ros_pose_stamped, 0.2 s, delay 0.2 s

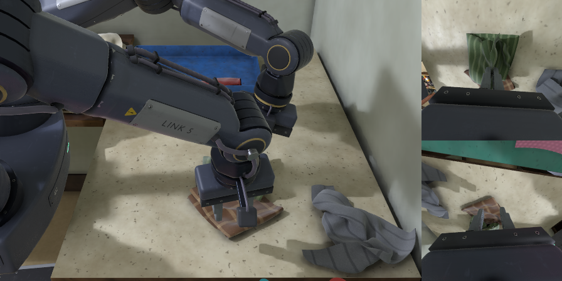R 492 -201 90, 3 29 -96, -99 -10 -7, 36. L 552 -40 82, -25 4 -97, 95 -21 -25, 4. Base. Camera 398 -712 611, 9 80 -59, 99 -11 0
right_pose: {position: {x: 0.4918, y: -0.2008, z: 0.0896}, orientation: {x: -0.737, y: 0.659, z: 0.087, w: 0.123}}
right_gripper: {position: 0.0360}
left_pose: {position: {x: 0.5519, y: -0.0401, z: 0.0817}, orientation: {x: -0.772, y: -0.624, z: 0.086, w: 0.092}}
left_gripper: {position: 0.0045}
base: {forward: 0.0000, left: 0.0000, turn_left: 0.000}

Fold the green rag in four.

right_pose: {position: {x: 0.4918, y: -0.2007, z: 0.0896}, orientation: {x: -0.737, y: 0.659, z: 0.087, w: 0.122}}
left_pose: {position: {x: 0.5637, y: -0.0423, z: 0.0610}, orientation: {x: -0.774, y: -0.621, z: 0.085, w: 0.091}}
left_gripper: {position: 0.0042}
